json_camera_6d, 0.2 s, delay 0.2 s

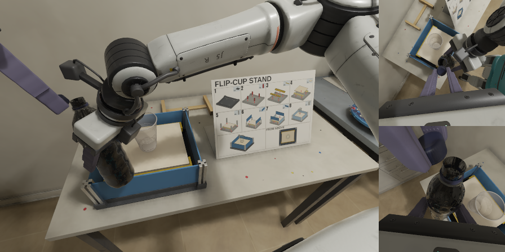R -204 67 401, -49 56 67, 41 -54 74, 68. L -240 -44 297, 20 58 79, 76 41 -50, 30. Base. Head -23 43. Camera 1349, 0 -73 -68
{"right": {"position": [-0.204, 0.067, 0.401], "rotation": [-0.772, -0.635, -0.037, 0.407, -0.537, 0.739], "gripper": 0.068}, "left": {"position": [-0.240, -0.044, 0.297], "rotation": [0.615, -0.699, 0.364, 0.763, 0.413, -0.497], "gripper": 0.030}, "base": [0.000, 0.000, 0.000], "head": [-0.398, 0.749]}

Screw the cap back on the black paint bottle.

{"right": {"position": [-0.178, 0.060, 0.420], "rotation": [-0.639, -0.698, 0.323, 0.589, -0.174, 0.790], "gripper": 0.061}, "left": {"position": [-0.248, -0.032, 0.396], "rotation": [0.587, -0.786, 0.194, 0.749, 0.436, -0.500], "gripper": 0.002}, "base": [0.000, 0.000, 0.000], "head": [-0.398, 0.749]}
